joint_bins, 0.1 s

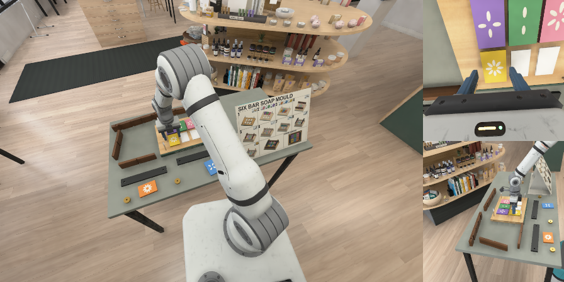R joints -27 44 97 0 39 18, 566 252 882, 0 0 -100, 16 -99 0, 65. Torso joints 540. Base. Camera -3 137 1563, 59 -11 -80, -18 -98 0

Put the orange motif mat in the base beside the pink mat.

122 121 131 128 133 151 144 128 128 128 128
